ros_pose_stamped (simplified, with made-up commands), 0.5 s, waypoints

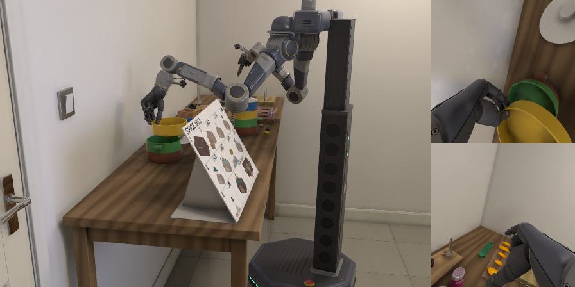R 503 -418 250, 52 -23 -82, 29 -86 43, 72, tips 15 -13 123, 15 106 124, 7 44 74, -10 40 66, -22 39 60. L 504 511 148, -32 50 -80, -90 9 42, 0, tips 16 -38 124, 24 -54 126, 6 -51 125, -10 -43 56, -22 -42 51. Base. Camera -431 2070 596, 38 -88 -28, -92 -40 0
right_pose: {position: {x: 0.5028, y: -0.4177, z: 0.2495}, orientation: {x: 0.932, y: 0.201, z: 0.244, w: 0.176}}
right_gripper: {position: 0.0724}
right_thumb: {thumb_x: 0.0155, thumb_y: -0.0126, thumb_z: 0.1227}
right_index: {index_x: 0.0154, index_y: 0.1060, index_z: 0.1236}
right_middle: {middle_x: 0.0065, middle_y: 0.0435, middle_z: 0.0741}
right_ring: {ring_x: -0.0101, ring_y: 0.0404, ring_z: 0.0662}
right_little: {little_x: -0.0215, little_y: 0.0389, little_z: 0.0597}
left_pose: {position: {x: 0.5038, y: 0.5112, z: 0.1478}, orientation: {x: -0.597, y: 0.738, z: 0.312, w: 0.036}}
left_gripper: {position: 0.0000}
left_thumb: {thumb_x: 0.0155, thumb_y: -0.0377, thumb_z: 0.1244}
left_index: {index_x: 0.0244, index_y: -0.0538, index_z: 0.1260}
left_middle: {middle_x: 0.0060, middle_y: -0.0515, middle_z: 0.1248}
left_ring: {ring_x: -0.0100, ring_y: -0.0433, ring_z: 0.0557}
left_little: {little_x: -0.0220, little_y: -0.0415, little_z: 0.0508}
base: {forward: 0.0000, left: 0.0000, turn_left: 0.000}

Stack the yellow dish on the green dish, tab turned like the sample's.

right_pose: {position: {x: 0.5026, y: -0.4179, z: 0.2496}, orientation: {x: 0.932, y: 0.201, z: 0.244, w: 0.176}}
right_index: {index_x: 0.0162, index_y: 0.1058, index_z: 0.1240}
right_middle: {middle_x: 0.0064, middle_y: 0.0435, middle_z: 0.0736}
right_ring: {ring_x: -0.0105, ring_y: 0.0405, ring_z: 0.0657}
right_little: {little_x: -0.0213, little_y: 0.0389, little_z: 0.0597}
left_pose: {position: {x: 0.5340, y: 0.5031, z: 0.1433}, orientation: {x: -0.611, y: 0.727, z: 0.312, w: 0.034}}
left_gripper: {position: 0.0001}
left_thumb: {thumb_x: 0.0143, thumb_y: -0.0505, thumb_z: 0.1202}
left_index: {index_x: 0.0219, index_y: -0.0443, index_z: 0.1220}
left_middle: {middle_x: 0.0063, middle_y: -0.0500, middle_z: 0.1245}
left_ring: {ring_x: -0.0103, ring_y: -0.0427, ring_z: 0.0560}
left_little: {little_x: -0.0217, little_y: -0.0415, little_z: 0.0507}
base: {forward: 0.0000, left: -0.0001, turn_left: 0.000}
